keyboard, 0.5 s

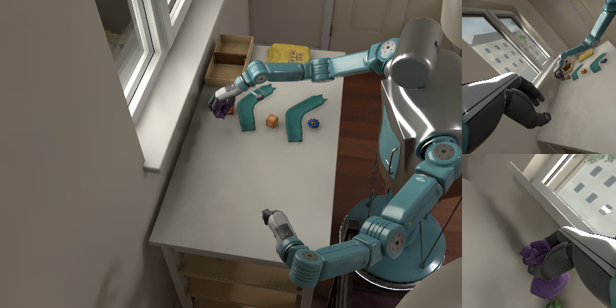R -123 1311 1311, -33 94 -7, -92 -34 -22, 16, tips 15 30 124, 21 61 125, 4 61 125. L 52 1122 669, -20 87 46, 35 50 -79, 27, tips 15 -26 124, 21 -67 125, 4 -68 125. Base. Camera 1423, -4 77 64, 100 6 0

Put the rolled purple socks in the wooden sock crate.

R> x2 B 1 -16 -0.7
